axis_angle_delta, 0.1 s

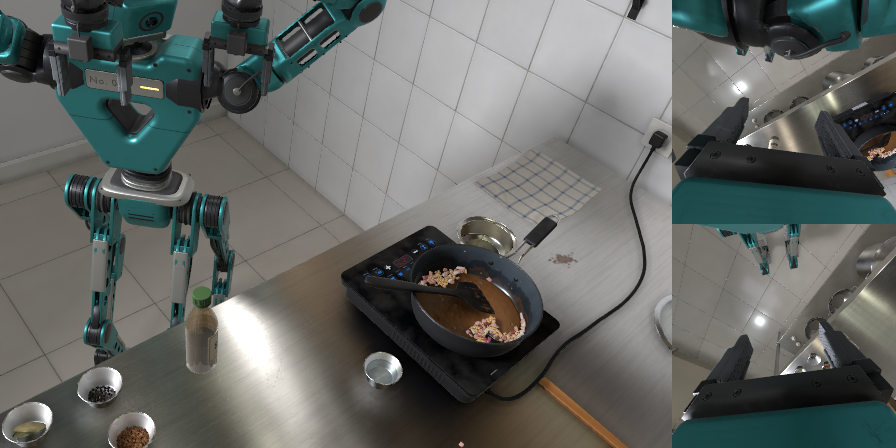R 283 13 1242, 0 0 -100, 0 100 0, 94. L 168 234 1236, -1 -3 -100, -3 100 -3, 94. Camera 1230 404 1838, -76 4 -65, -6 99 14

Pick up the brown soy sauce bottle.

right position: 0.0 0.1 0.0
left position: 2.1 1.1 -1.9; rotation: -0.63 0.12 0.77 9.1
